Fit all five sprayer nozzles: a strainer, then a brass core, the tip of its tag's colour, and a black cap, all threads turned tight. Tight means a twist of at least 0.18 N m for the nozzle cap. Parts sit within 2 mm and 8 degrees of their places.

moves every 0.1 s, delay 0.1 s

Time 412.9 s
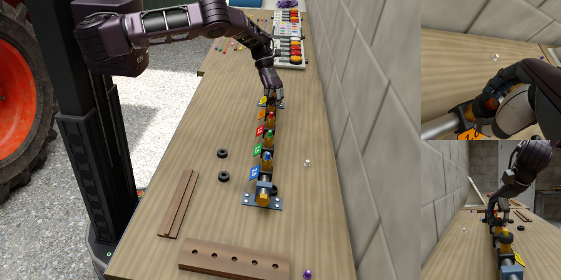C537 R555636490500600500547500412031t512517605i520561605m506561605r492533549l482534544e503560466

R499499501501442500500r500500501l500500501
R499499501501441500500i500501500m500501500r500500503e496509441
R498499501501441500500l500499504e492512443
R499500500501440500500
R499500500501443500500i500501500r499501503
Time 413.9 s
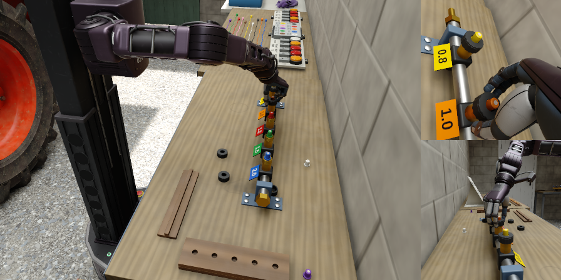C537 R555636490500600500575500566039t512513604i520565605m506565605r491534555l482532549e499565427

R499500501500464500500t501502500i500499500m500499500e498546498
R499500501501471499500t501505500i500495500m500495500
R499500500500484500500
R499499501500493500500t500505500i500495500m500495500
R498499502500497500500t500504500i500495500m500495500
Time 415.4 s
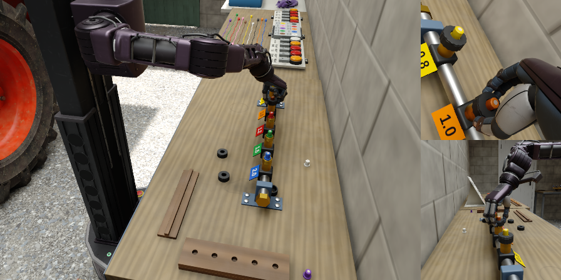C537 R555636490499600499597501524028t513519604i520559605m505560605r492534552l483533547e499572428

R499500501500560500500t501510498i499495499m500494498r500500498
R499500501500561500500t501511498r500500498l500500498
R498501500499561500500t501507499i500497500m500496499r500501498e503463574
R498500499498561500500t501508499i500496500m500495499l500501499e496464583
R499498500499547499500t500504499i500498499m500498499e492482565
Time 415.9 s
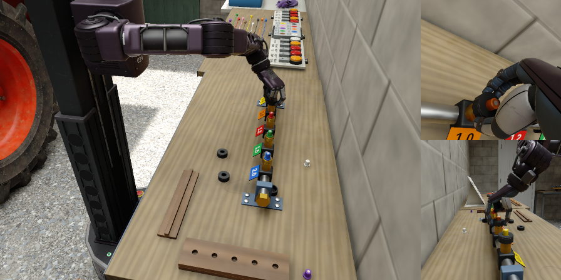C537 R555636490499600500571501429028t513519604i520559605m506560605r492534549l482533544e504566454

R500498501t499500500i499500500m500501500r500499501l500500501
R499499500501493500500t500498500i499502500m500502500r500499501e500495495
R498500499500466501500t501496500i499504500m500503500e505496463
R498500500500448501500t500496500i500504500m500504500e506501443
R499499501501441500500m500503500e502502436
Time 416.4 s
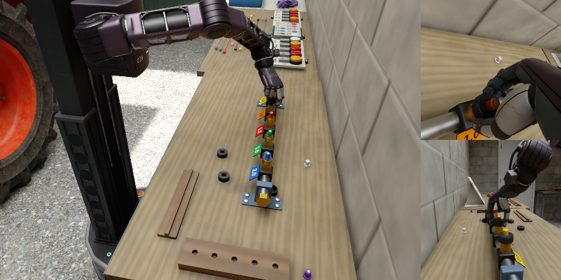C537 R555636490500600500553500415033t513516604i520561605m506562605r492533549l482533544e503561464

R499499501501441499500t500498500r500500502l500500501e498505440
R499499501501441499500i500501500l500499503e494511441
R499499501500442500500r500501504
R499499500500441500500i500501500l500500502
R499499501501445500500r500501503l501500501
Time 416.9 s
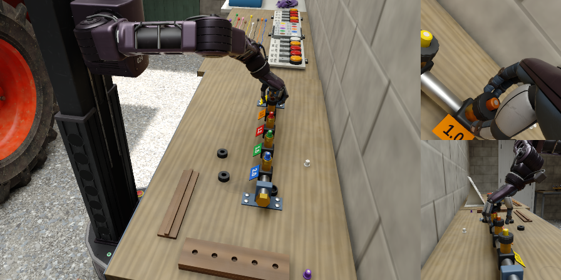C537 R555636490500600499600500498039t512514604i520564605m506565605r492533551l482532547e501564436

R499499501501454500500r500500502l501500501
R500499501501462500500l500500501
R500499501500466500500r500500501l500500502
R501499501500465500500e498531489
R500499501500464499500e497545491
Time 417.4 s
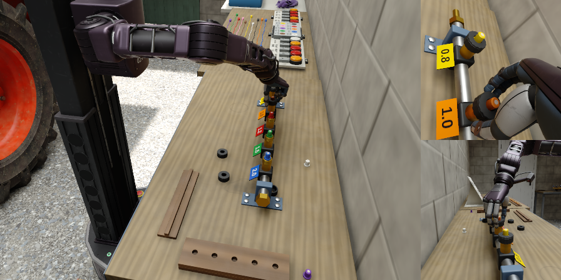C537 R555636490499600499573501568039t512513604i520565605m506565605r492534555l482533549e499565428

R499500500501464500500t500505500i500495500m500495500e497548499
R499500501501474500500
R498500501500487500500t500505500i500495500m500495500
R499500502500495499500t500504500i500495500m500495500
R499499501500498499500t500499500i501500500m500498500
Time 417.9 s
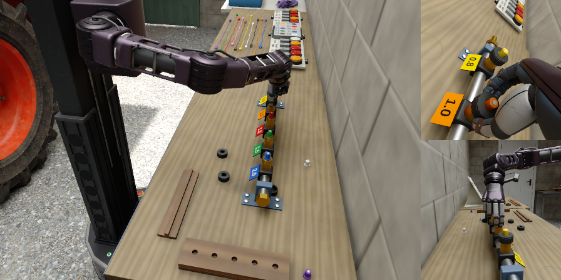C537 R555636490499600500534500594031t512517604i520561605m506560605r492534555l482533550e498581427

Rt501504499i500498499
R499500501499499500500t501509498i499497499m499497498r500500498l500501498
R499500501t501513497i499494499m499495498l501500498
Rt501511498r500500497
Rt501511498i499494499m500494499l501500498
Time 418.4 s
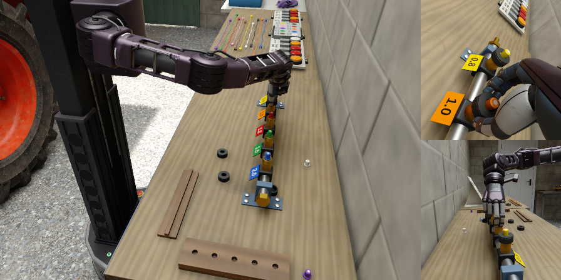C537 R555636490500600500531500595028t513519604i520560605m505559605r492534553l482533548e498581428

R499499501500507500500r499500498
R500499501500522500500r499500498l500500498e499482491
R499500500499534500500m500495498r500500498l500500498
R499500500500539500500
R498500501500539500500t501511498r500500498l500500498e500483498
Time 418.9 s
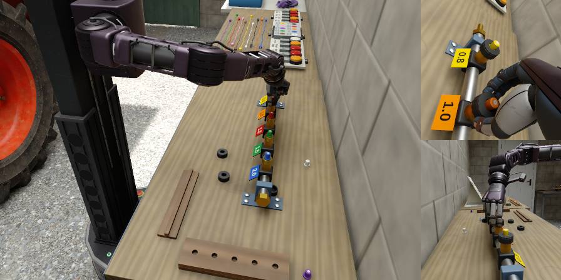C537 R555636490500600499559501581028t512519604i520560605m505559605r492534550l482533545e498575425

R499500501500539500500
R499500501500542500500
R499500501500550500500m500494498r500501498l500501499
R499500501500558499500e509504527
R499500501500561499500e511500538
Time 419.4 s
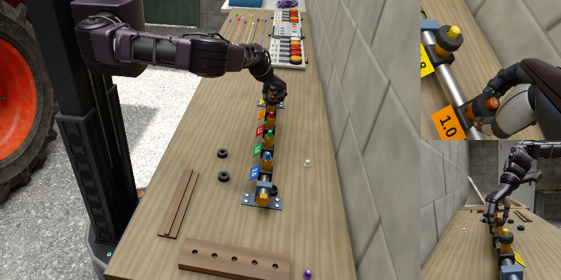C537 R555636490499600500598501519028t512519604i520560605m505559605r492534548l482533544e499571428

R499500502500561500500
R500500501500560500500
R499501501499560501500
R499501500498561501500e496463582
R499499501499551500500t501507499i500496500m500497500r500501500l500501500e492478572
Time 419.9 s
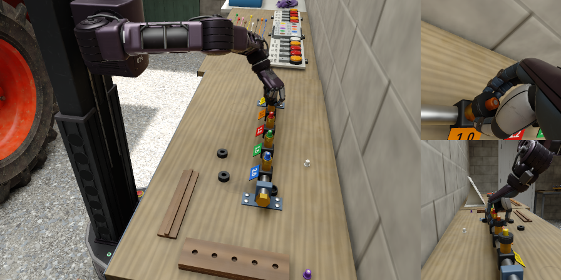C537 R555636490499600500566501425028t512519604i520559605m505559605r492535547l482534543e504568452

R500498502500528498500t499501500i500499500m500500501r500501500l500501500
R499499500500499499500t500498500i500502500m500502500r500499500l500499500
R499500499500470501500t501496500i500503499m500503499r500499500l500499500e504494469
R499500500500451501500t501496500i500504500m500504499e506499446
R499500501501443500500t500497500e504506436
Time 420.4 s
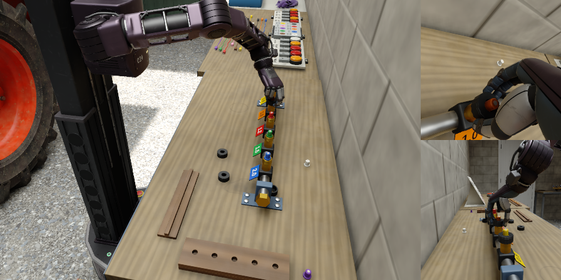C537 R555636490499600499558500418033t512516604i520562605m505562605r492534548l482534543e503560466

R499499501501441500500m500502500r500500503l500500501e499506438
R498499501501441500500i500501500l501499504e495512440
R499499501501441500500t501499500m500501501
R499500501501440500500r500500505
R499499501501445500500m500501500
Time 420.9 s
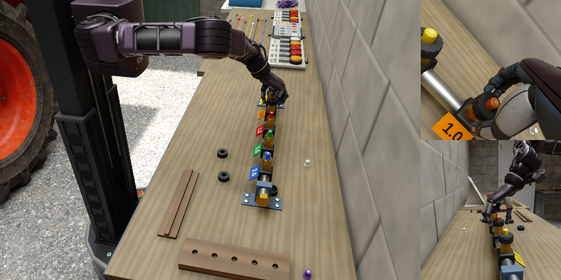C537 R555636490499600499600501505039t512514604i520565605m505565605r492534551l482533546e502564437

R499500501501453500500l500500501
R500499501501461500500l500500501
R500499501500465499500r500500501l500500501
R500499501500466499500l500500501
R500499501500464499500l500500502
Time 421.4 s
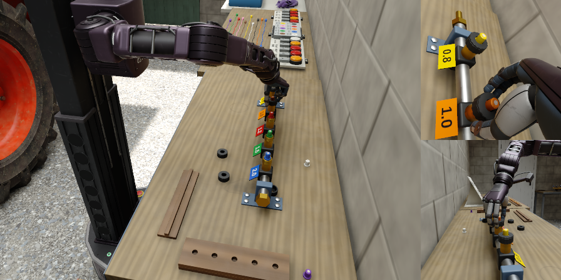C537 R555636490500600499570501571039t513513604i520565605m505565605r492534555l482533548e499565428

R500499500500463500500t500503500i500498500m500498500e498549498
R499500500501472500500t500505500i500495500m500495500
R498501500501485500500t500505500i500495500
R499499502500494499500t500505500i500495500m500495500
Rt500504500i500499500m500495500
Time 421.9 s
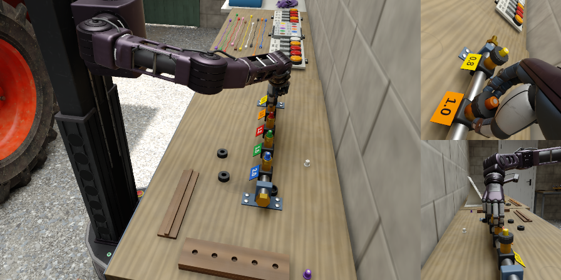C537 R555636490500600501533500594031t513517605i520561605m505561605r492534555l482533550e498581427

R499500501499509500500t500501500i500499500m500500501
R499500501499525500500t500505499i500497499m500499499e498479491
R499500501499536500500t501510498i499495499m500497499r500500498l500500498
R498499501500540500500t502512497i499494499m500494498l501500498
R498499501501539500500r500500497e501487500
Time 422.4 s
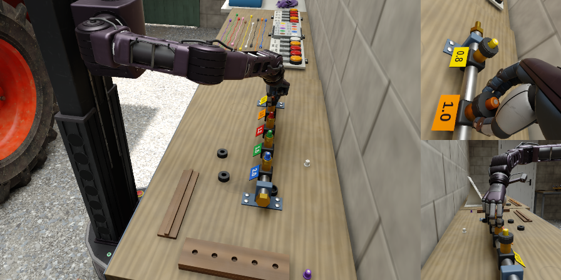C537 R555636490500600499562501578028t512519604i520560605m505560605r492534554l482533549e498574425

R499499501501539500500t502511498i499492499m500493498l501501498
R499500501500545500500r500500498
R499500502500553500500i499492498r499500498l500500498
R500499502500559499500t502509498i499493498m500494498r499500498l500500498e510505531
R499499502500561500500t502511497r500500498e512495543
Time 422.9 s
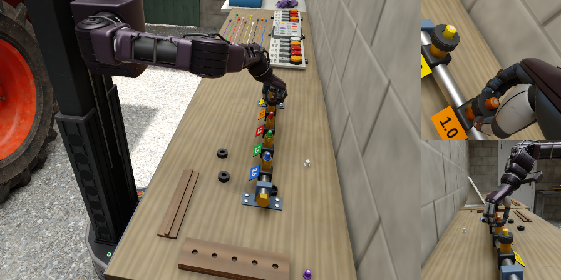C537 R555636490499600500599501512027t512520604i520559606m505560605r492534551l483533546e499572428

R499500502500561500500t503512497r500500498l500500498
R499500501499561500500r500501498l500501498
R499500501499562501500e502469574
R499500500498562501500e495469584
R499498501499546499500t500506499i499497499m500498499e492484564
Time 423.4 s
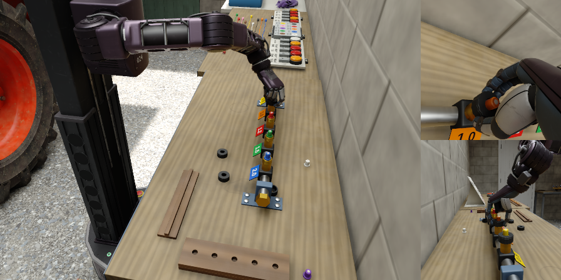C537 R555636490499600500562501421027t513519604i520559605m505559605r492535548l482534543e504566454

R500498502500521499500t499500500i500501500m500501500r500499501l500499501
R499499500500489500500t500497500i500502500m500502500e501495492
R499499499500463501500t501495500i500504500m500504500e505494461
R499500500500447501500i500504500e505501439
R499499501501443500500e502504438
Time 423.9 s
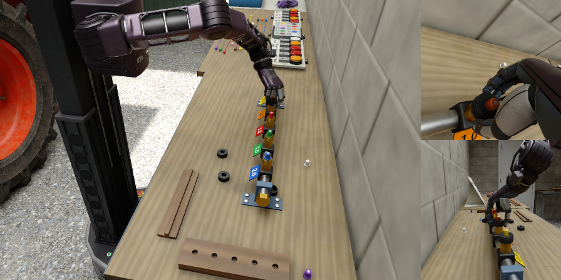C537 R555636490499600499563500422035t512515604i520562605m505563605r492534549l482533544e503561464

R499499501501442500500i500502500r500500502l500500501e498508441
R499499502501441500500m500501500r500500503l500500503e494512443
R499500501501441500500
R499500500501441500500r500499502
R498499500501447500500r500500502l501500501
